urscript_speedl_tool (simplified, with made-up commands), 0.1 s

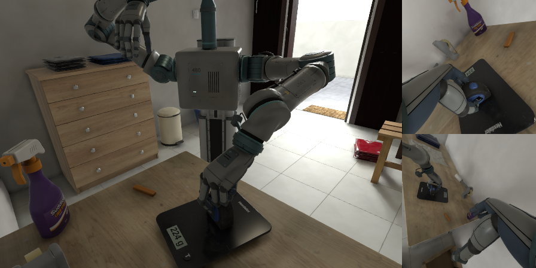R -174 74 721, 0 100 0, -15 0 -99, 93, tips 15 -10 122, 21 103 119, 4 105 123, -13 105 119, -28 101 98. L 23 364 412, 1 100 0, 88 -1 47, 33, tips 15 -24 122, 23 -73 123, 6 -71 123, -9 -31 78, -19 -33 70. Camera 429, -2 43 90, 100 4 0

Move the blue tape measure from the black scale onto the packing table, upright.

right: speedl(in_tool([0.000, 0.000, 0.000, 0.00, 0.00, 0.00]), a=5)
right: rq_move(0)
right: set_thumb([0.000, 0.000, 0.000])
right: set_index([0.000, 0.000, 0.000])
right: set_middle([0.000, 0.000, 0.000])
right: set_ring([0.000, 0.000, 0.000])
right: set_little([0.000, 0.000, 0.000])
left: speedl(in_tool([0.000, 0.000, 0.000, 0.00, 0.00, 0.00]), a=5)
left: rq_move(178)
left: set_thumb([0.001, 0.030, 0.001])
left: set_index([0.000, 0.000, 0.000])
left: set_middle([0.000, -0.022, 0.001])
left: set_ring([0.000, 0.000, 0.000])
left: set_little([0.000, 0.000, 0.000])
